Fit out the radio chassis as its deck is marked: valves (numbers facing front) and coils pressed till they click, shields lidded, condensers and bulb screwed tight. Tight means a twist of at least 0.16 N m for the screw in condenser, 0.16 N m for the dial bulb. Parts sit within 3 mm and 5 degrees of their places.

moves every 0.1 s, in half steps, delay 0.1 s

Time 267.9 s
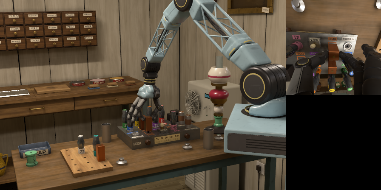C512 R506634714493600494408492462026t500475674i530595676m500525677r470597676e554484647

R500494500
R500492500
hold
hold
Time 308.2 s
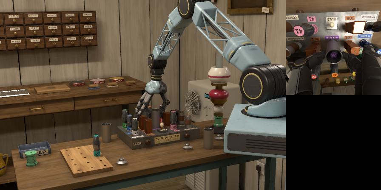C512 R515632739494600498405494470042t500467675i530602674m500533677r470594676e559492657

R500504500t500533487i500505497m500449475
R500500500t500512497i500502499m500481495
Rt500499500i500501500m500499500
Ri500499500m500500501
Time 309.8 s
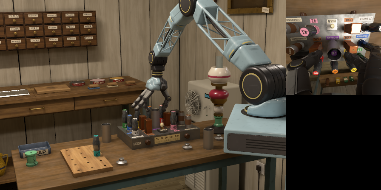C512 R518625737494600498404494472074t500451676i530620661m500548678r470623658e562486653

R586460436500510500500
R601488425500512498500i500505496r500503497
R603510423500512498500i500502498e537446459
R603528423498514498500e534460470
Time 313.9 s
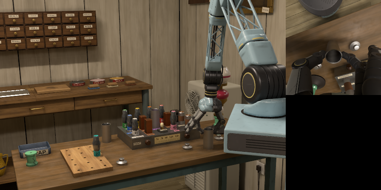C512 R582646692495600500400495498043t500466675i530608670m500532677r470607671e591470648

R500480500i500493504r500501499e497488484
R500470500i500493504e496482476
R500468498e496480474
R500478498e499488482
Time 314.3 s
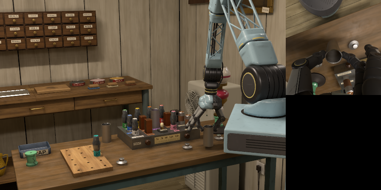C512 R582641692495600500400495498043t500466675i530601674m500532677r470604673e591466644

Ri500497501r500504497e500496494
hold
hold
R488494503500502500500i500497501
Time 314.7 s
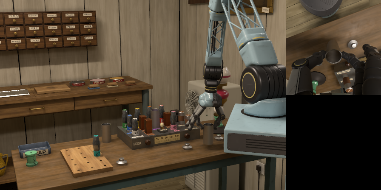C512 R581640692495600500400495498043t500466675i530597675m500532677r470602674e591466643

R470484506
R441468510500504500500
R415454514500506500500
R395444517500508500500
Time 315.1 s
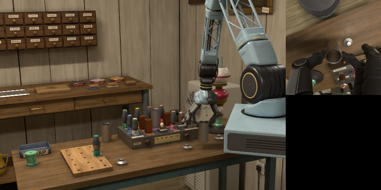C512 R571635693495600500400495501043t500466675i530595676m500532677r470602674e584464638

R385438520500508500500e435488450
R383438520500508500500
R381436520500510500500
R381436520500510500500
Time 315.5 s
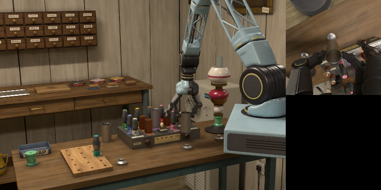C512 R547622697495600500400495507043t500466675i530595676m500532677r470602674e572461629

R383436520500508500500
R381438520500508500500
R383438520500508500500
R383438522500508502500
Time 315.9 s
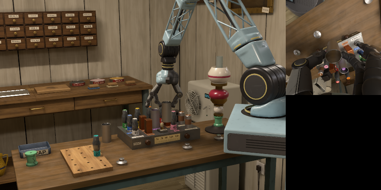C512 R523609701496600501401496513043t500466675i530595676m500532677r470602674e563462623

R383438520500508502500
R385442520500508500500
R391456517500508500500
R403492516500508502500e446534506
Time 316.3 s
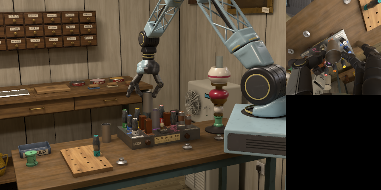C512 R500598705496600501402496519043t500466675i530595676m500532677r470602674e554466621

R421530515500506502500
R449574509
R474602506500502500500
R496604500
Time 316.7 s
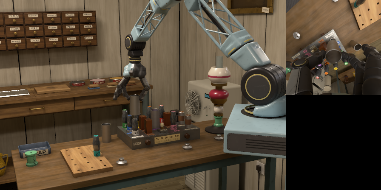C512 R488610707496600500402496522042t500466675i530595676m500532677r470602674e543476626

R500592500
R502564500502500502500
R502540500
R502516500
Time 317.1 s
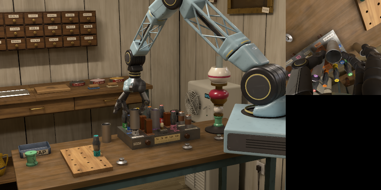C512 R488624707496600501403496522042t500466675i530595676m500532677r470602674e540482631

R502506498
hold
hold
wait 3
R500508498
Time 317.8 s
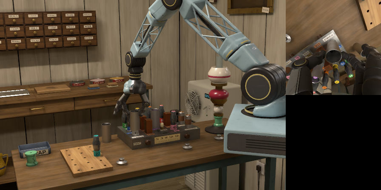C512 R488625707496600501403496522042t500466675i530595676m500532677r470602674e540482631

R500516496
R500520496498500500500
R500514500
R502512502
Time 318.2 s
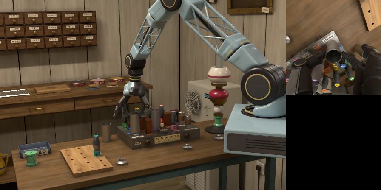C512 R488628706496600500403496522042t500466675i530595676m500532677r470602674e539483632

R500512500
hold
hold
hold
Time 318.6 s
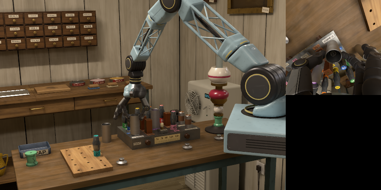C512 R488630706496600500403496522042t500466675i530595676m500532677r470602674e539484633

R500508500
R500516500
R500518500
R500516498
R500516498
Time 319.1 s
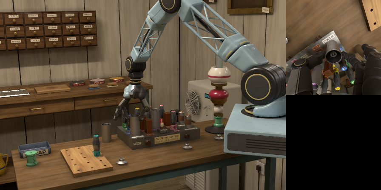C512 R488631707495600500403496522042t500467675i530595676m500532677r470602674e538485634

hold
hold
hold
R500504500t500534487m500449475r500505497
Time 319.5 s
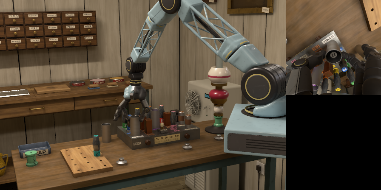C512 R488632707495600500403495522042t500467675i530595676m500532677r470602674e538485634

R500500500t500512497m500481495r500502499
Rt500499500m500499500r500501500
Rm500500501r500499500
Rm500499500
Rt500500499m500499500
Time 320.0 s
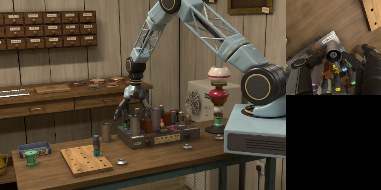C512 R488632707495600500403496522047t500464675i530595676m500535678r470601674e538485634

Rt500497500i500505497m500502499r500505497
Rt500493500i500513493m500506499r500511493
Rt500492501i500520489m500507500r500515490
Rt500494501i500519488m500505500r500515490
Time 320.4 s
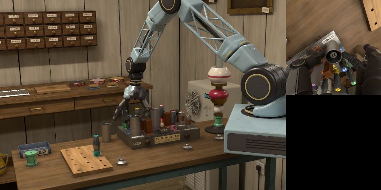C512 R488632707496600500403496522057t500459675i530607670m500539677r470611668e538485634

R500496500t500498501i500515489m500502501r500512490
R500486500t500496500i500510492m500503500r500508493
R498470500t500493500m500507500
R486448505t500492500i500504497m500507500
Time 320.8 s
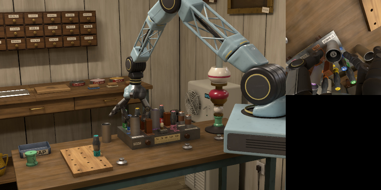C512 R488630707496600500403496522066t500454676i530623659m500544678r470619662e539484633

R469436514r500505496
R438448528t500497500i500501499
R414474540500502500500r500505496
R397502547r500502498
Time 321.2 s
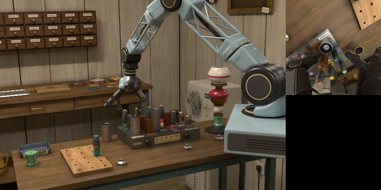C512 R477620711495600500403496523076t500449676i530623658m500548678r470624658e536486633

R395518547i500503497e441586524
R403544543502502502500r500501499e442596528
R412566536r500503497
R428572533
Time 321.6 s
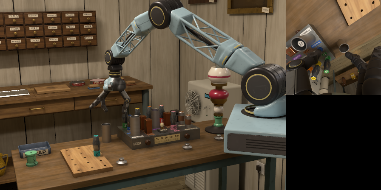C512 R457627720496600500403496524076t500449676i530622659m500549678r470622659e525505639

R442560528
R459540519i500503497
R475524512
R490510505
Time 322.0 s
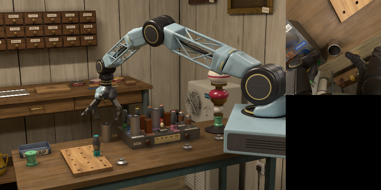C512 R448636724496600501403496524076t500449676i530622659m500549678r470623659e520520643

R498504500
R500500500
hold
hold
hold
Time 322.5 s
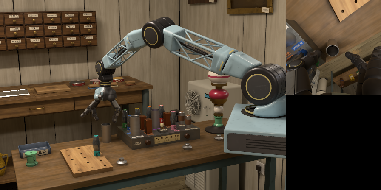C512 R448637724495600501403495524076t500449676i530622659m500549678r470623659e520520643

hold
R500516500t500504500i500503498m500496500r500502498
R502532502t500505500m500495500
R502544502m500495500
R502540502t500505500m500495500
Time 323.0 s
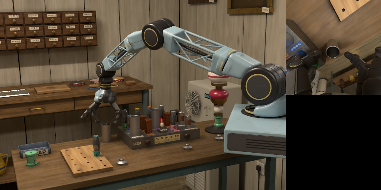C512 R448642724495600501403495524069t500453676i530624657m500545678r470622660e520523644

R500532500t500505500m500495500
R500520500t500505500m500495500
R500510500t500505500m500495500
Rt500505500m500495500
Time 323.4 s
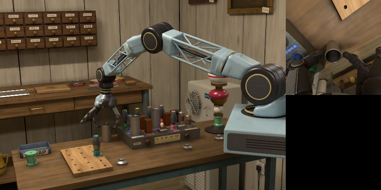C512 R448647724495600501403495524058t500458676i530625657m500539678r470622660e519526645

Rt500505500m500495500
Rt500505500m500495500
Rt500505500m500495500
Rt500505500m500495500
Rt500508498i500499501m500487497r500502498
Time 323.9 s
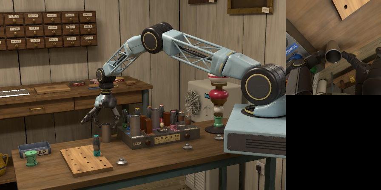C512 R448647724495600501403495524048t500463676i530625657m500534678r470622660e519526645

Rt500525492i500494505m500462485r500499500
Rt500540482i500493506m500442467r500496503
Rt500544480i500492506m500438462r500494505
Rt500544479i500492506m500438461r500495504
Ri500492506r500496503
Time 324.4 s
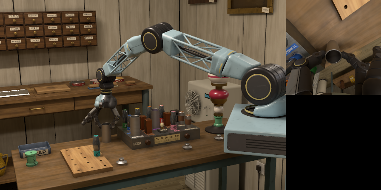C512 R448647724495600501403495524043t500466675i530617663m500532677r470613667e519526645

Rt500543480i500492505r500496503
R500498500i500492505
R500490500i500492505r500497502
R500480500i500492505
